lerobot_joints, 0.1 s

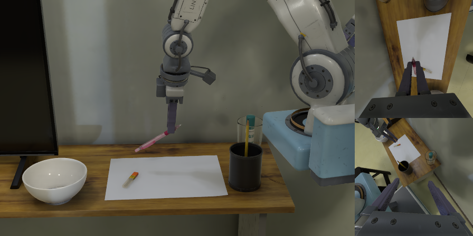R joints -28 -5 145 62 27 115, 518 52 760, 18 55 -82, 67 -67 -31, 80. L joints 42 29 129 43 14 -1, 593 413 608, 26 2 -96, -96 14 -26, 10. Torso joints 426. Camera -485 627 1105, 90 -19 -40, -21 -98 -1
{"right_j1.pos": -27.9, "right_j2.pos": -5.5, "right_j3.pos": 144.9, "right_j4.pos": 61.6, "right_j5.pos": 27.3, "right_j6.pos": 115.1, "right_grip.pos": 100, "left_j1.pos": 42.0, "left_j2.pos": 28.7, "left_j3.pos": 128.6, "left_j4.pos": 42.5, "left_j5.pos": 14.1, "left_j6.pos": -0.5, "left_grip.pos": 12, "t1.pos": 426.3}

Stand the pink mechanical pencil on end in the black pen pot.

{"right_j1.pos": -27.9, "right_j2.pos": -5.5, "right_j3.pos": 144.9, "right_j4.pos": 61.6, "right_j5.pos": 27.3, "right_j6.pos": 115.2, "right_grip.pos": 100, "left_j1.pos": 48.1, "left_j2.pos": 25.1, "left_j3.pos": 128.6, "left_j4.pos": 42.1, "left_j5.pos": 29.5, "left_j6.pos": 2.9, "left_grip.pos": 9, "t1.pos": 426.3}
